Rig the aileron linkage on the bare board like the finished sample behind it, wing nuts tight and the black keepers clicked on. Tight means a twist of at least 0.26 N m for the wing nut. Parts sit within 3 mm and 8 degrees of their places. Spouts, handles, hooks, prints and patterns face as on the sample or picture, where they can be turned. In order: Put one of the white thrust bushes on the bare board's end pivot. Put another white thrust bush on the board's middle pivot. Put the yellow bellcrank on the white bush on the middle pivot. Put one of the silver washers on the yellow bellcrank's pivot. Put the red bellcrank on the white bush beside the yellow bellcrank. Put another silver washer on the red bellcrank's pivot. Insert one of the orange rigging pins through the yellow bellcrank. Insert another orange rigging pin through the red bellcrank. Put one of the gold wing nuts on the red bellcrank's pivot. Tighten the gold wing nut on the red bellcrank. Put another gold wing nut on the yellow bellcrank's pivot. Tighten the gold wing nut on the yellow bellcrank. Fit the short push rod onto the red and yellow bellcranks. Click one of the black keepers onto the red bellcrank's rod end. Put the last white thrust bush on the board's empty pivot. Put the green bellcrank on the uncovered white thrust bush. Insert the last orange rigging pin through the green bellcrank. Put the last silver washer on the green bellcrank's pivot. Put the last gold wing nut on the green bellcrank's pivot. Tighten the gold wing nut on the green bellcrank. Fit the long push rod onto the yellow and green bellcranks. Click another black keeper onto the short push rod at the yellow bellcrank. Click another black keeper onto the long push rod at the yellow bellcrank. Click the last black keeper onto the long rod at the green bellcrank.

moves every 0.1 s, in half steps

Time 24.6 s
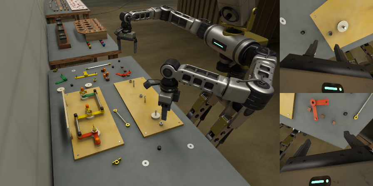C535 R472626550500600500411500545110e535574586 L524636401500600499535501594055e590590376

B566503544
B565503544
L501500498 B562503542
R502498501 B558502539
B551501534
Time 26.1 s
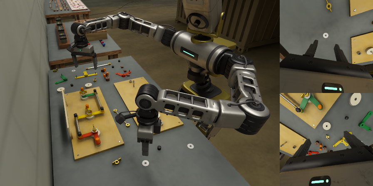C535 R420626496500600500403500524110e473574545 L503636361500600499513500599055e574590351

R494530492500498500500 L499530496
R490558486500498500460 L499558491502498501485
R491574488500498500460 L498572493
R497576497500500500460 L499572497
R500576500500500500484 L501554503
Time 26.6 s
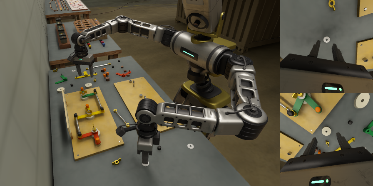C535 R418640493500600500403500522065e471579542 L503650360500600500512500599040e574596351

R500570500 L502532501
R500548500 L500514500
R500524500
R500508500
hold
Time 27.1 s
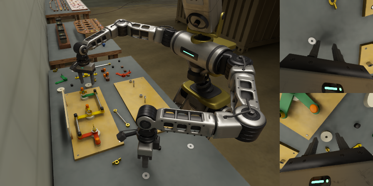C535 R418651493500600500403500522058e470583542 L503654360500600500512500599040e575598351

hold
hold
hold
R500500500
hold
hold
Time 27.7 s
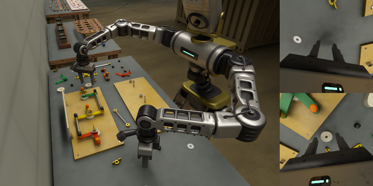C535 R419651493500600500403500522058e470583542 L503654360500600500512500599040e575598351

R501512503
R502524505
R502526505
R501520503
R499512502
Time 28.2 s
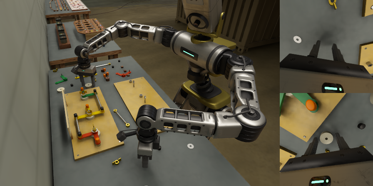C535 R419657494500600500403500522058e470585542 L503654360500600500512500599040e575598351

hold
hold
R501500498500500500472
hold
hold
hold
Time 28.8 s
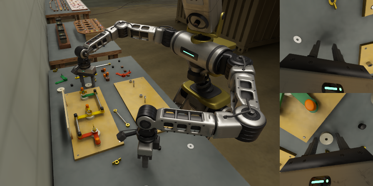C535 R419657494500600500403500522058e470585542 L503654360500600500512500599040e575598351

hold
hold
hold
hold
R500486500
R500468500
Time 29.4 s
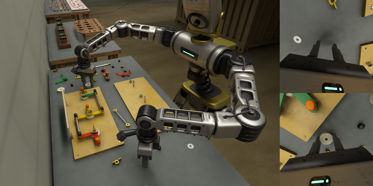C535 R419655494500600500403500522039e470585542 L503654360500600500512500599040e575598351

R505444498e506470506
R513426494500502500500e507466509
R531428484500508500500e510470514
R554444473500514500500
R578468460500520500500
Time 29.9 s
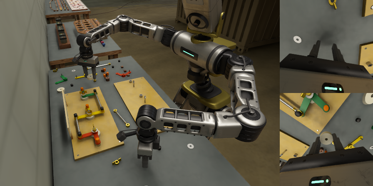C535 R427639490499600500405499530039e472578546 L503654360500600500512500599040e575598351

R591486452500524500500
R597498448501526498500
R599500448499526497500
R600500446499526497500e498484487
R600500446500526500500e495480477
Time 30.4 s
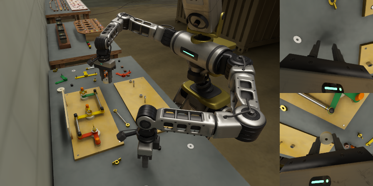C535 R454638476500600500414500551039e473575546 L503654360500600500512500599040e575598351

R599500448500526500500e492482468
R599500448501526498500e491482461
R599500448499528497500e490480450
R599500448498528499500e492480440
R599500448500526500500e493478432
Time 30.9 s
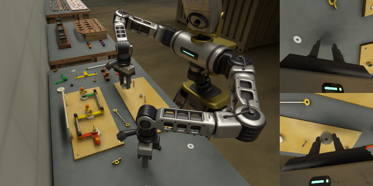C535 R480638462499600500429499570039e471569534 L503654360500600500512500599040e575598351

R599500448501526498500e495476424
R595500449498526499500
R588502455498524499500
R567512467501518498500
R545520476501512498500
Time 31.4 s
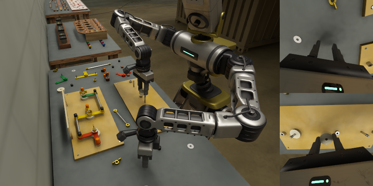C535 R502640451500600501444499583039e471564513 L503654360500600500512500599040e575598351

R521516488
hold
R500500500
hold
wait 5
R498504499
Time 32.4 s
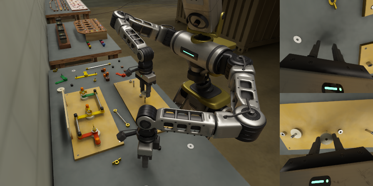C535 R504641450500600500445500584039e471565510 L503654360500600500512500599040e575598351

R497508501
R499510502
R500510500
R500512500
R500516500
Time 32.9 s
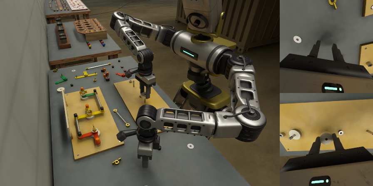C535 R504644450500600500445500584039e470566510 L503654360500600500512500599040e575598351

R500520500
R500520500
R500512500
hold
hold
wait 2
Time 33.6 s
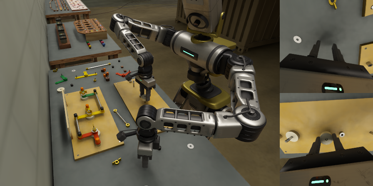C535 R504647450500600500445500584039e470568509 L503654360500600500512500599040e575598351

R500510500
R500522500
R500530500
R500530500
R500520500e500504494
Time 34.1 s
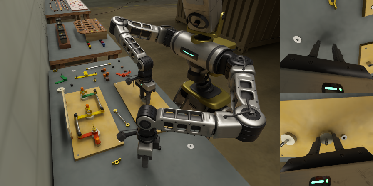C535 R504653450500600500445500584039e469571507 L503654360500600500512500599040e575598351

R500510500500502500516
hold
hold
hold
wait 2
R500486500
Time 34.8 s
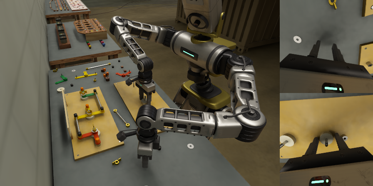C535 R504654450500600500446500584055e469571507 L503654360500600500512500599040e575598351

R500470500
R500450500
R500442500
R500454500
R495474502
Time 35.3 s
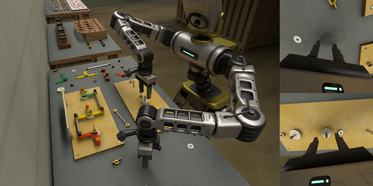C535 R504642450500600500446500584055e471566510 L503654360500600500512500599040e575598351

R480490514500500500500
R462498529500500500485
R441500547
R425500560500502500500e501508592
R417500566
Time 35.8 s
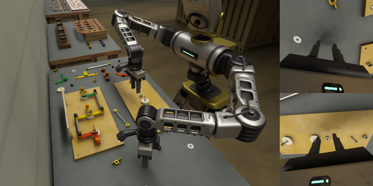C535 R489641461500600500446500584040e470567525 L503654360500600500512500599040e575598351

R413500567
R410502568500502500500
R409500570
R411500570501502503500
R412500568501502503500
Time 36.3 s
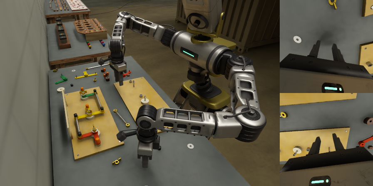C535 R466641479500600500448500585040e475574548 L503654360500600500512500599040e575598351

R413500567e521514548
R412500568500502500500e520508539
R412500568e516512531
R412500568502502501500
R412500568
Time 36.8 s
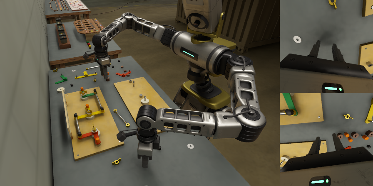C535 R442641498500600500449500586040e479578559 L503654360500600500512500599040e575598351

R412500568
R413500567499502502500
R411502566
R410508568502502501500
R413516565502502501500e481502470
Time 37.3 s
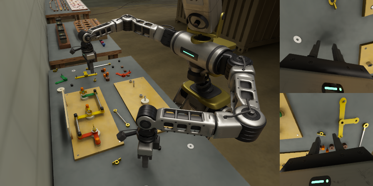C535 R419642516501600500451500587040e478580557 L503654360500600500512500599040e575598351

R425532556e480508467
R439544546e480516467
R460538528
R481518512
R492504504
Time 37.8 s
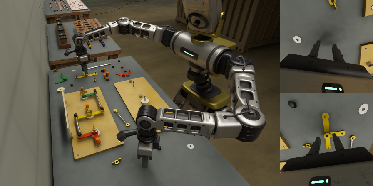C535 R407650525500600500451500587040e474583550 L503654360500600500512500599040e575598351

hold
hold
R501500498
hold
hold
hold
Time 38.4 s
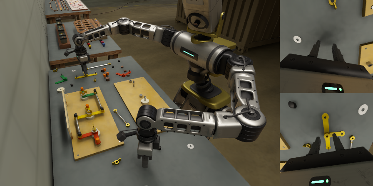C535 R407650525500600500451500587040e474583550 L503654360500600500512500599040e575598351

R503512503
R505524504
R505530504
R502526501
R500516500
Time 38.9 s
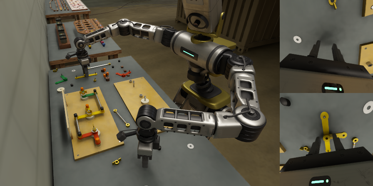C535 R408656526500600500451500587040e474585551 L503654360500600500512500599040e575598351

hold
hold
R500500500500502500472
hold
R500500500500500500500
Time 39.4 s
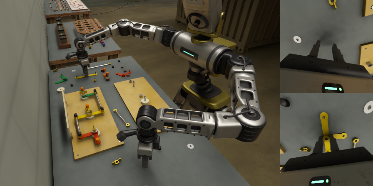C535 R408656526500600500452500588023e474585551 L503654360500600500512500599040e575598351

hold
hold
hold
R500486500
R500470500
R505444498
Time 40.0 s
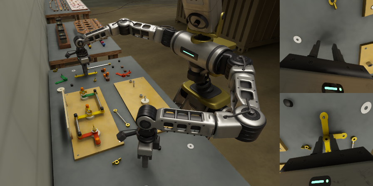C535 R408652526500600500451500587023e474584551 L503654360500600500512500599040e575598351

R512426491
R529430478
R548446462
R568470446
R580488435e518490526
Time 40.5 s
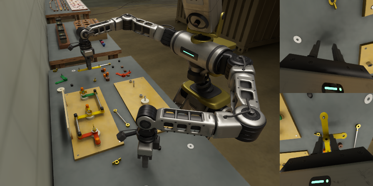C535 R420638516499600500451499587023e478579557 L503654360500600500512500599040e575598351

R588500432e516490521
R589502430
R589500430
R589500430499498497500
R589500430
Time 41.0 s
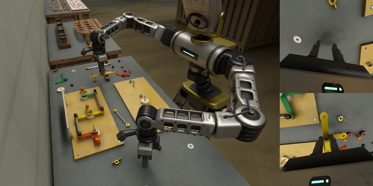C535 R443638498500600500451500587023e480577560 L503654360500600500512500599040e575598351

R589502430
R589502430e487480472
R589500430500500500500e484474462
R587498429e480476450
R588500432e479478446
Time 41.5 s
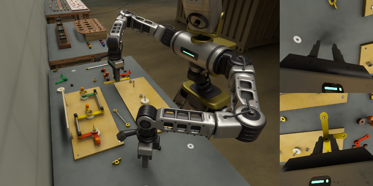C535 R467638479499600500451499587023e476573551 L503654360500600500512500599040e575598351

R588502432e479476435
R588500432e480474425
R587498429e483474416
R589500430498498499500e488476409
R586500433e494478404
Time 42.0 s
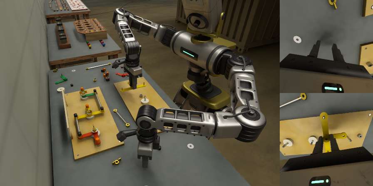C535 R491638460499600500450499587023e471566530 L503654360500600500512500599040e575598351

R582502438e500480404
R566508447
R548514462
R524514479
R509510493
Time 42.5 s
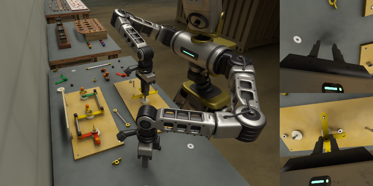C535 R504641450499600500450500587023e472563510 L503654360500600500512500599040e575598351

hold
R500502500
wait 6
R499502502
R499506502
R500510500
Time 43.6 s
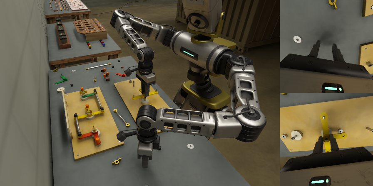C535 R504642450500600500450500587023e471564510 L503654360500600500512500599040e575598351

R500512500
R500514500
R500518500
R500520500
R500512500
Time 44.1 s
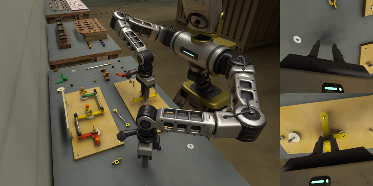C535 R504646450500600500450500587023e471566509 L503654360500600500512500599040e575598351

R500504500
hold
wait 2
R500510500
R500520500
R500518500
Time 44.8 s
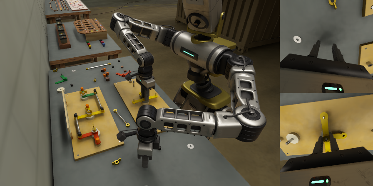C535 R504649450500600500450500587023e470567508 L503654360500600500512500599040e575598351

R500508500500500500514
R500502500
hold
hold
hold
hold
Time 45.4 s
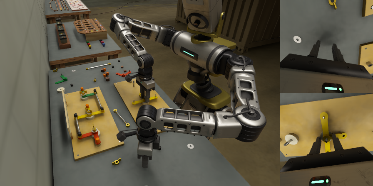C535 R504650450500600500450500587037e470568508 L503654360500600500512500599040e575598351

R500486500 L500488487
R500472500 L501478468
R500462500 L500478441
R499462502 L500490417
R495474507 L498508410
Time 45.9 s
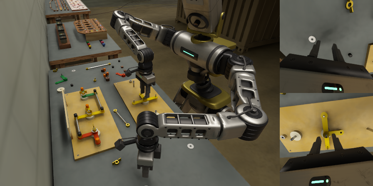C535 R503642450499600499450500586037e471565510 L503650346500600501512499599040e575596351

R491490518 L497522418
R480498544e499498551 L499522444
R468500567e498502582 L501512468498500499500
R460500588e504510608
R454500598 L499500497
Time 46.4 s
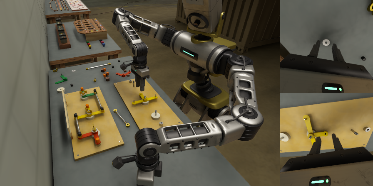C535 R496641466500600499450500587037e471565528 L503654335500600500512500599040e573597352

R451500601
R454500600502502501500
R454500600
R453500602
R450500603
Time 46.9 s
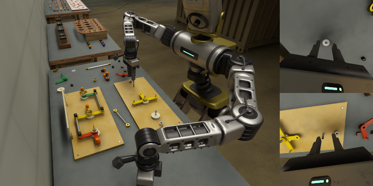C535 R484641493500600499451500587037e482577562 L502654335500600500512500599040e573597352

R451502601
R451510601502502501500
R452522600
R456536593
R463544580
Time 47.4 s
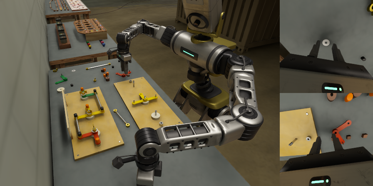C535 R472647519500600499451501587037e503594582 L502654335500600500512500599040e573597352

R474532555
R485514529
R493504513
hold
hold
hold
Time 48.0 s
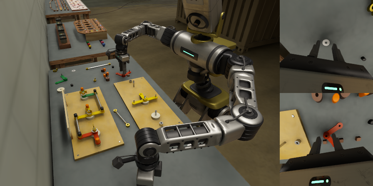C535 R469650525499600500451500587037e509597585 L502654335500600500512500599040e573597352

L501512498
L501522498
L501524498
L500516500
L500510500
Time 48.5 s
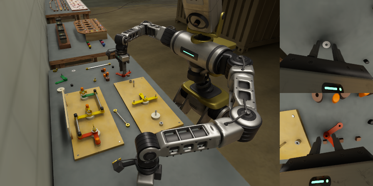C535 R469650525499600500451500587037e509597585 L503658335500600500512500599040e572599352

hold
L500502500
L500502500500500500474
hold
hold
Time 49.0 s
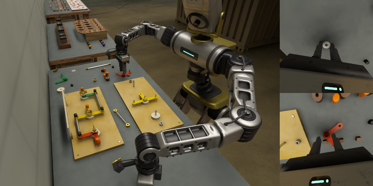C535 R469650525499600500451500587037e509597585 L503658335500600500512500599024e572599352

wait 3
L500488500
L501472503
L500444517
L499424538
L500426566
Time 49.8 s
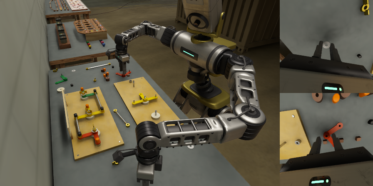C535 R469650524499600500451500587037e509597585 L503650337500600500512500599024e574595352

L501446592
L501470604
L501488611
L500498613
L500502613e478496507
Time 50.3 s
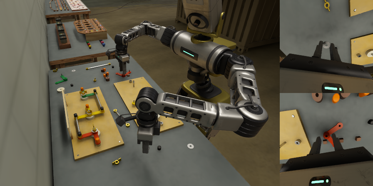C535 R469650525499600500451500587037e509597585 L503640366500600499512501599024e573593352

L500502613
L500500613
L500500613
L500500613
L500500613
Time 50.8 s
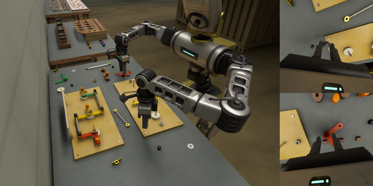C535 R469650525499600500451500587037e509597585 L503640396500600500512500599024e562593356

L501500611
L501500611
L501500611
L500500613
L501500611
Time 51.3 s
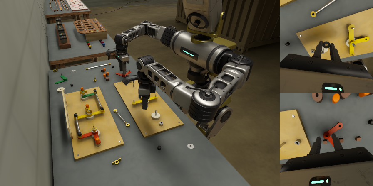C535 R469650525499600500451500587037e509597585 L503640426500600499512501599024e545593369

L502500607
L501502598502500501500
L500510577
L499518551
L499516525
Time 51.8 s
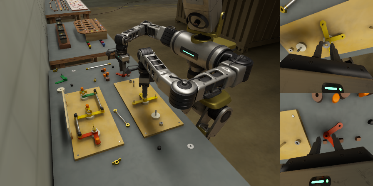C535 R469650525499600500451500587037e509597585 L504642449500600500512500599024e533594384

hold
L500502500
hold
hold
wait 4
L503502499
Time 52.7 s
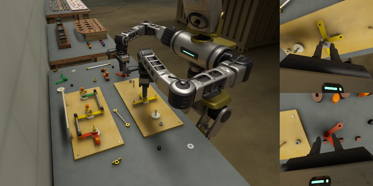C535 R469650525499600500451500587037e509597585 L504643450500600500512500599024e533594384

L503506499
L503508499
L500508500
L500512500
L500514500
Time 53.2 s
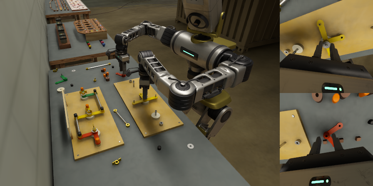C535 R469650525499600500451500587037e509597585 L504646450500600500512500599024e533595384

L500516500
L500514500
hold
L500502500
hold
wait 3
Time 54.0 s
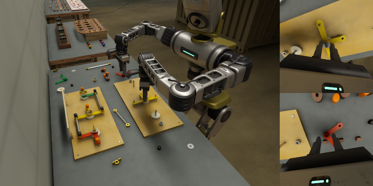C535 R469650525499600500451500587037e509597585 L504648450500600500512500599024e533597384

L498502499500500500515
hold
hold
hold
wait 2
R502510501
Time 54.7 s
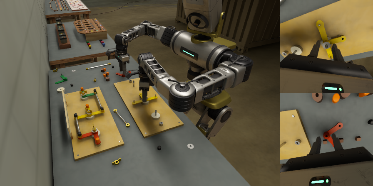C535 R469650525499600500451500587037e509597585 L504648450500600500512500599039e533597384

R504522501
R504528501
R502526501
R500518500
hold
